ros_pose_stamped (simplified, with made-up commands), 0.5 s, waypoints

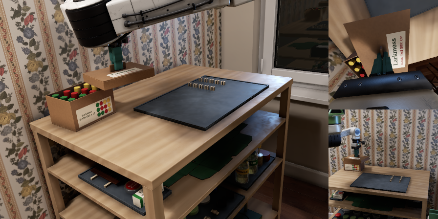R 818 42 184, 0 0 -100, -99 16 0, 5. Base. Camera 50 644 412, 64 -67 -38, -74 -66 -8
pose: {position: {x: 0.8175, y: 0.0420, z: 0.1836}, orientation: {x: 0.646, y: -0.763, z: -0.001, w: 0.001}}
gripper: {position: 0.0053}
base: {forward: 0.0000, left: 0.0000, turn_left: 0.000}

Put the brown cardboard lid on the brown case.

pose: {position: {x: 0.8303, y: 0.0578, z: 0.1844}, orientation: {x: 0.733, y: -0.680, z: 0.000, w: -0.001}}
gripper: {position: 0.0066}
base: {forward: 0.0004, left: 0.0001, turn_left: 0.000}
